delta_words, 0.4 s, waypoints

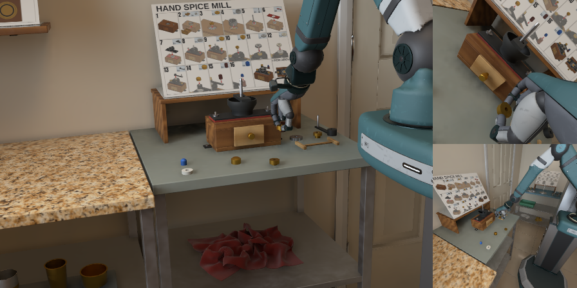R 159 372 1378, 0 100 -1, -31 1 95, 11, tips 18 28 106, 18 64 108, 6 44 66. Base. Camera 1273, -1 28 96, 100 5 0

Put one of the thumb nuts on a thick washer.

R left 15 up 40 away 81 cw 1 close 3t500501499i501496499m500500500 B500500500
